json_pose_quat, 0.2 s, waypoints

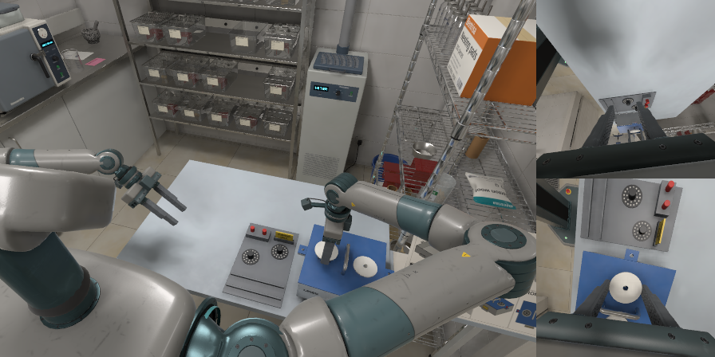R 521 -328 123, 0 0 -100, 100 1 0, 72. L 494 158 158, 1 -71 -70, 100 2 0, 50. Base. Camera -52 -285 912, 71 19 -68, 27 -96 2
{"right": {"position": [0.521, -0.328, 0.123], "rotation": [0.003, -0.702, -0.712, 0.000], "gripper": 0.072}, "left": {"position": [0.494, 0.158, 0.158], "rotation": [0.273, 0.646, 0.660, -0.270], "gripper": 0.050}, "base": [0.000, 0.000, 0.000]}

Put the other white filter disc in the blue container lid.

{"right": {"position": [0.521, -0.328, 0.112], "rotation": [0.001, -0.702, -0.712, 0.001], "gripper": 0.070}}
